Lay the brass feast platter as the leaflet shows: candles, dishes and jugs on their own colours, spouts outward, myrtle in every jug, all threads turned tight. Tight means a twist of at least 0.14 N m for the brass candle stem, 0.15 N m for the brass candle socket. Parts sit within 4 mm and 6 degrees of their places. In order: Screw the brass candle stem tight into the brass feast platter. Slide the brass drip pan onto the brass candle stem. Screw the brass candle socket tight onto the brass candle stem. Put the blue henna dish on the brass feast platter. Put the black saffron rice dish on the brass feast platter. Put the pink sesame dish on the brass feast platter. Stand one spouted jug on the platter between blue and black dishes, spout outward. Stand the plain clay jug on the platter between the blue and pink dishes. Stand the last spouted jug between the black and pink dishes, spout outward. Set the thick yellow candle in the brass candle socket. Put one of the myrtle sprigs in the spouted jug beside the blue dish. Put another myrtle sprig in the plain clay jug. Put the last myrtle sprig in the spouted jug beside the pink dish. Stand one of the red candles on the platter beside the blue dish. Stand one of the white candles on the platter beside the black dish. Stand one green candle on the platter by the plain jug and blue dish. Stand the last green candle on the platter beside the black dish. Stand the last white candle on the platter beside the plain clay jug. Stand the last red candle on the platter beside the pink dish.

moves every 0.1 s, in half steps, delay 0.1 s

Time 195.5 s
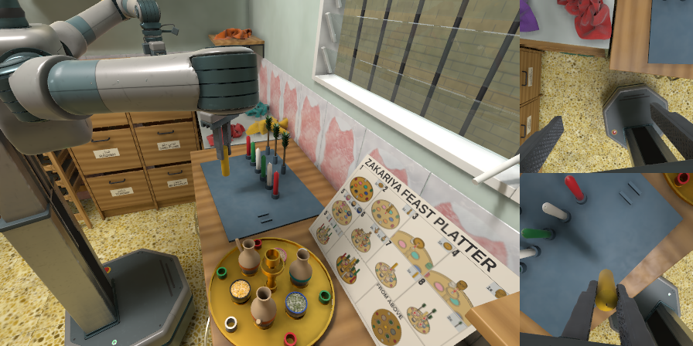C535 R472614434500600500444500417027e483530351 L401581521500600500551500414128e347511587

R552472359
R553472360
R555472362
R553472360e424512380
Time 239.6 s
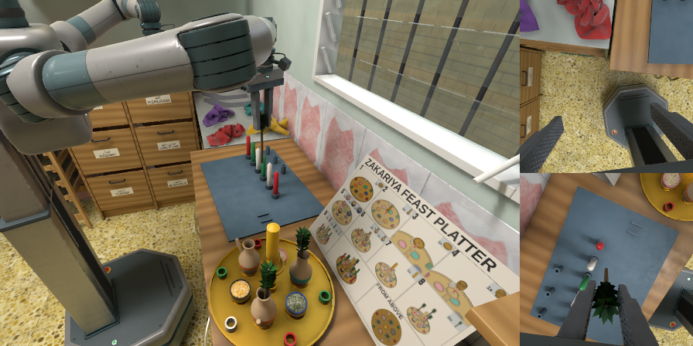C535 R501589434501600501419501441032e481521348 L401581521500600500551500414128e347511587

R481502346
R479500348
R479500348
R479500348
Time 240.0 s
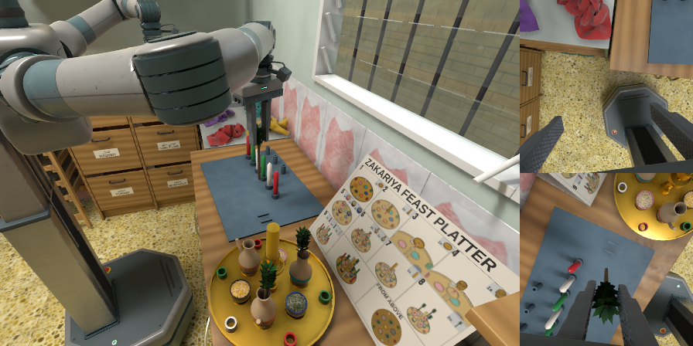C535 R499590410500600501419501441032e471525326 L401581521500600500551500414128e347511587

R479498348
R479498348
R479500348
R480502351
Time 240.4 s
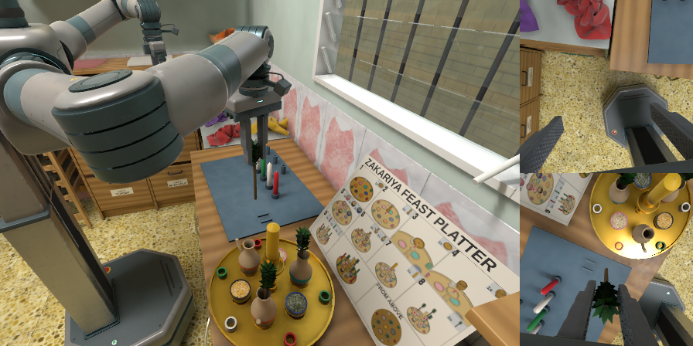C535 R496590386500600501419501441032e457533307 L401581521500600500551500414128e347511587

R483504365
R483508382
R487516410
R490522435
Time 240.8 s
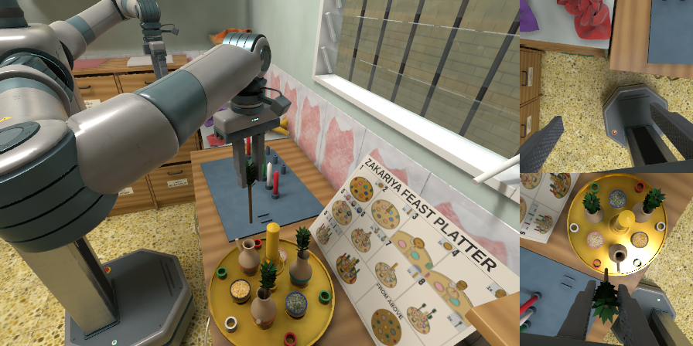C535 R493591365500600501419500441032e443540296 L401581521500600500551500414128e347511587

R493522461
R495518479
R497510492
hold
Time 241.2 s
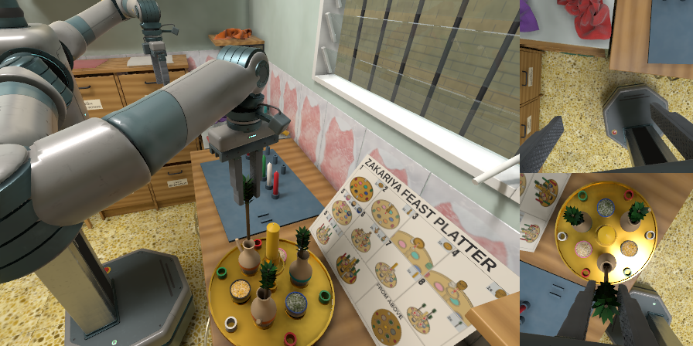C535 R493595358500600500419500441032e439542293 L401581521500600500551500414128e347511587

hold
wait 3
R497498503
R494498506
hold
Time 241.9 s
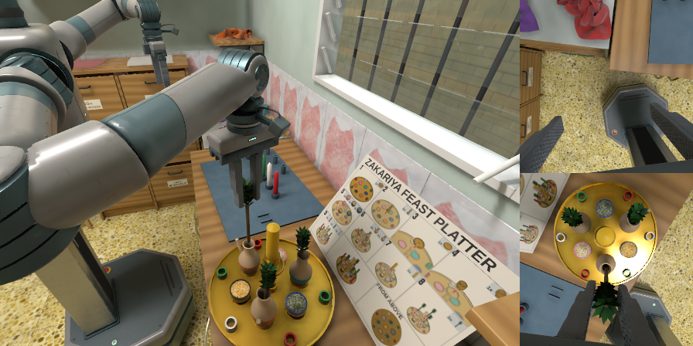C535 R493595358500600500419500441032e439542293 L401581521500600500551500414128e347511587

hold
hold
hold
R497502500501500501500
R500508500
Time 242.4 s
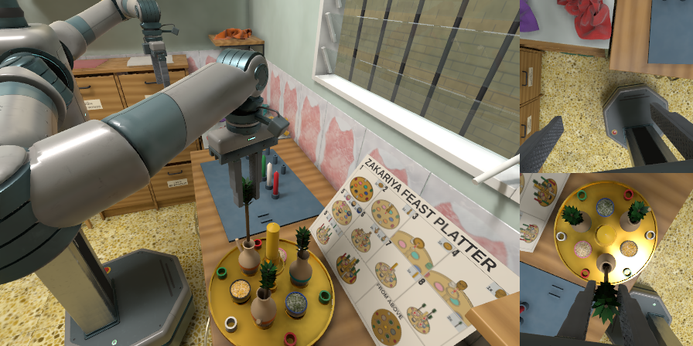C535 R492595358500600500419500441032e439542293 L401581521500600500551500414128e347511587

R499516499
R499524499
R497538500
R497550500
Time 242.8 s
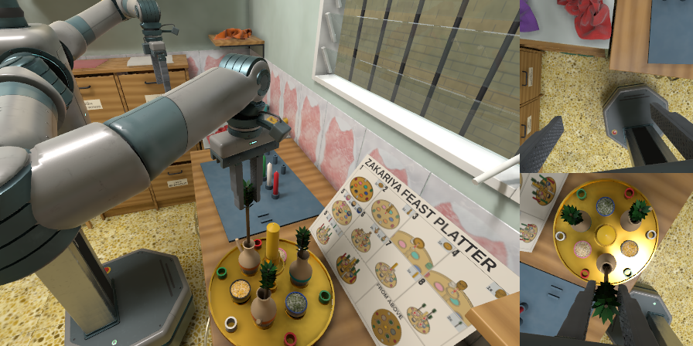C535 R493598358499600500419500441032e439542293 L401581521500600500551500414128e347511587

R497566500
R497578500
R499584501500500500500
R502584504499500501500
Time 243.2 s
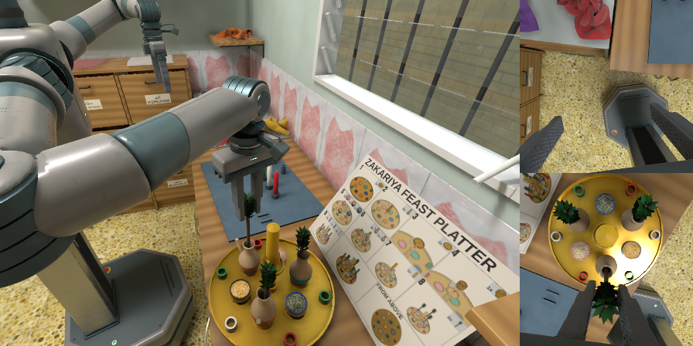C535 R493607358499600500419499441032e439543293 L401581521500600500551500414128e347511587

R503572506497500503500
R503556506497500503500
R503536506
R500522503499500501500
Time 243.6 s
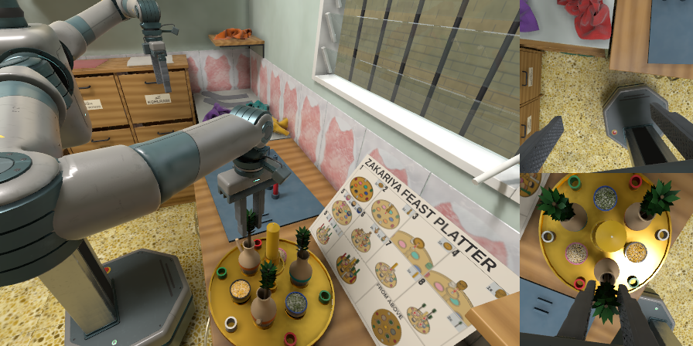C535 R493620359497600499419497441032e441543294 L401581521500600500551500414128e347511587

R499510501
hold
hold
hold
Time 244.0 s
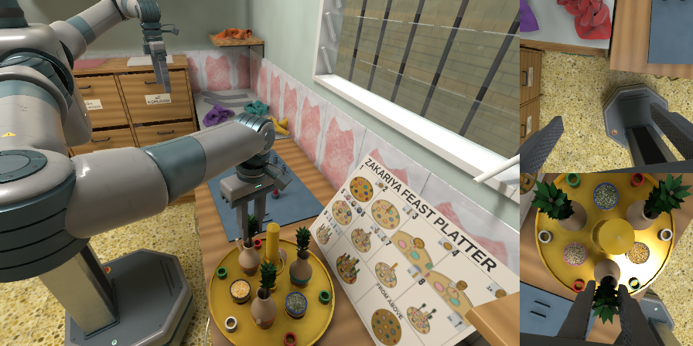C535 R494623359496600499419496441032e442543295 L401581521500600500551500414128e347511587

R497498500500500500526
hold
hold
hold
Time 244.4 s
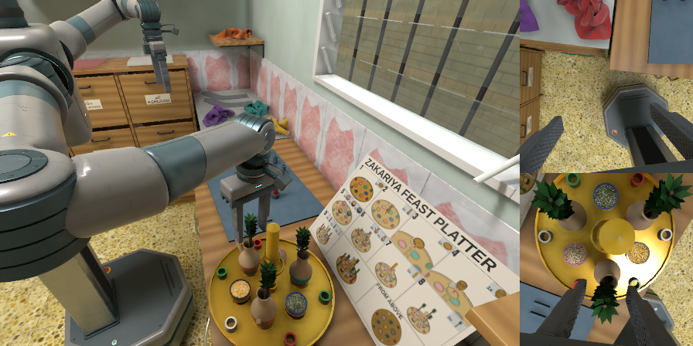C535 R494623359496600499419496441058e442543295 L401581521500600500551500414128e347511587

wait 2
R499482501
R499464501
R499438501
R496414502
